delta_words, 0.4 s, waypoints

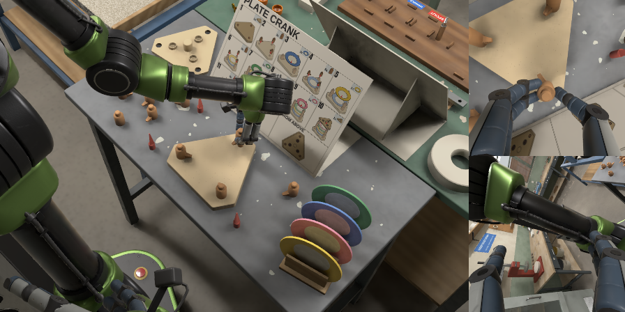R -188 599 202, -76 32 57, 51 84 21, 126, tips 0 -75 146, 12 74 147, -12 74 147. L 17 1097 788, -25 97 -6, -21 0 98, 17, tips 0 18 145, 12 -16 146, -12 -16 146. Base. Camera 2019, 0 84 55, 100 0 0

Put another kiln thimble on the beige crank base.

R right 0 tipaway 0 L down 3 away 1 cw 1 close 15t500490497i500507497m500508497 B500500500
